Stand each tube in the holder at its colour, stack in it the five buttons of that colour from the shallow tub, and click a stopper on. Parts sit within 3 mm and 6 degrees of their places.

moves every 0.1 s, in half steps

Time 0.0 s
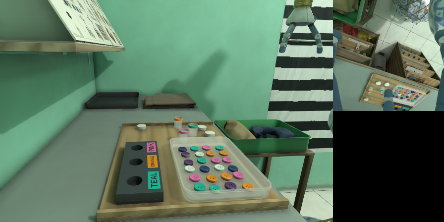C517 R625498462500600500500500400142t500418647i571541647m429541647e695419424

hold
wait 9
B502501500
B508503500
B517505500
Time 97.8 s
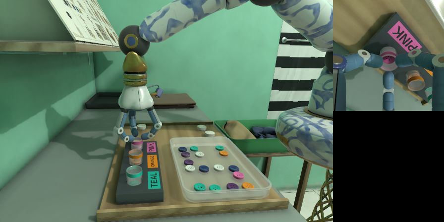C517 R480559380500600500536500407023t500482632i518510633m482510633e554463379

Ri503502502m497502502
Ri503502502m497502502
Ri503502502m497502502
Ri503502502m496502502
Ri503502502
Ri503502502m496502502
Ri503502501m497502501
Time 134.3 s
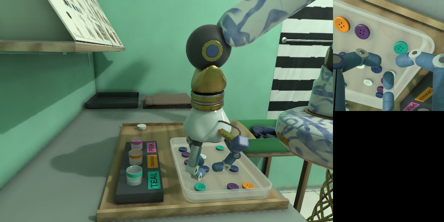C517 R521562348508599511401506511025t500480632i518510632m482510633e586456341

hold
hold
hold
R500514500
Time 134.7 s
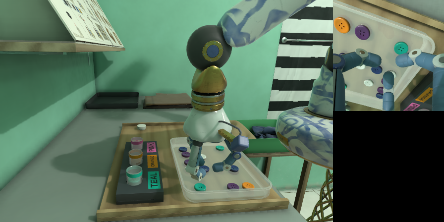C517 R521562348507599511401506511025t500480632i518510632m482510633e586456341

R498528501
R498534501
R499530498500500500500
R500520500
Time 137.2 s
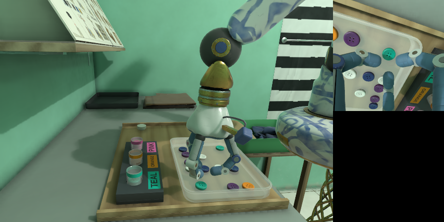C517 R520562346493600493401494511025t500479632i518510633m482510633e587448347

R495500496
R499500498
hold
hold
hold
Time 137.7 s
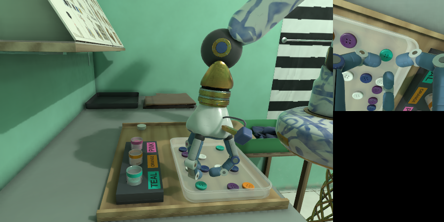C517 R519562345491599491401492511025t500479632i518510633m482510633e587447348

R501520502
R501538502
R500544503
R501534502
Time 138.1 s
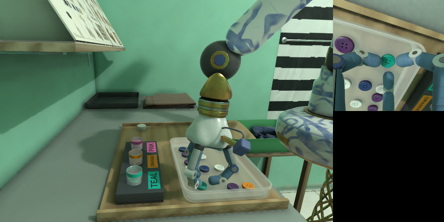C517 R519567345491599491401492511025t500479632i518510633m482510633e584450348

R501518502
R500506500
Rt500500501
R500502500
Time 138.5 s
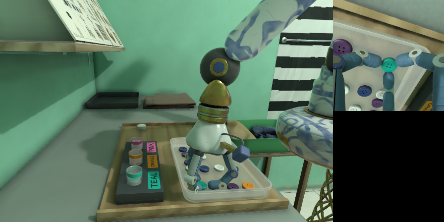C517 R519570345491599491401492511025t500480632i518510633m482510632e583451347

Rt500502501i498499500m502499500
Rt500504501i496498500m504498500
hold
Rt500503501i498499500m504498500
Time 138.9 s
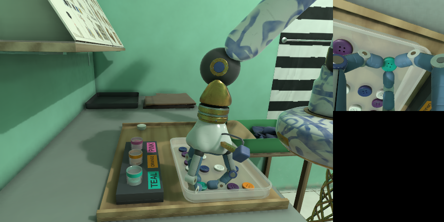C517 R519570345491599491401492511020t500483632i516509633m484509633e583451347

Rt500500499i498498498m502499499
Rt500501498i495497496m504497497
hold
R500492500i495498497
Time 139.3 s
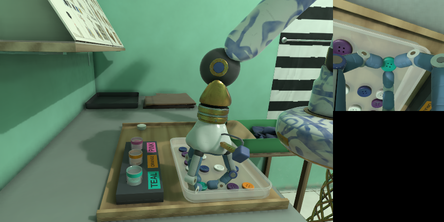C517 R519570345491599491401492511019t500482631i516509632m485508632e583451347

R500480500m503498498
R498458501500498500500
R494442502502492499500
R472436498505486497500
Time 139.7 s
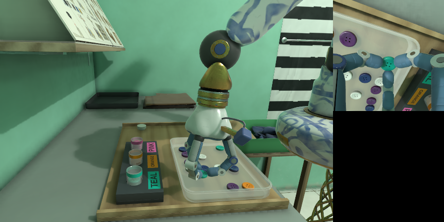C517 R518561345492599491401493507019t500482632i515509632m485508632e585448349

R441442495507478495500e483516497
R409462493508474494500
R392482493508470494500
R385492493508470494500
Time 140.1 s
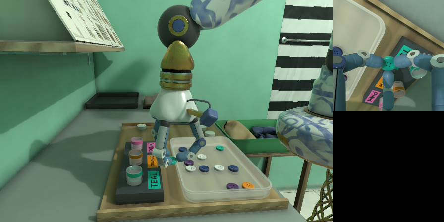C517 R499554344498600496401497488019t500482632i515509632m485508632e577455349

R388494493507472495500
R418506494505478497500
R452518497504486499500i497498498m503499498
R479516498501492502500
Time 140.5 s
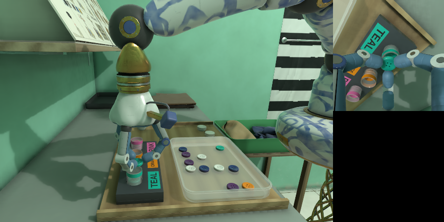C517 R485555343501600500403501475019t500482632i515509632m485508632e562471354

R492508499
hold
hold
R500498500
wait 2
